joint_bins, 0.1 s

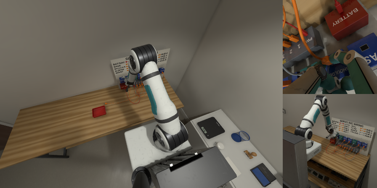R joints -8 46 108 31 -16 -27, 717 57 164, 65 -5 -76, 76 6 65, 35, tips 0 28 100, 11 -3 145, 16 19 107, -16 18 107, -15 -4 147. Torso joints 875. Camera 10 164 949, 53 -19 -83, -33 -95 0

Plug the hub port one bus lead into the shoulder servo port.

128 129 128 129 127 127 57 128 128 128 128 128 128 128 128 128 128 128 128 128 128 128 128
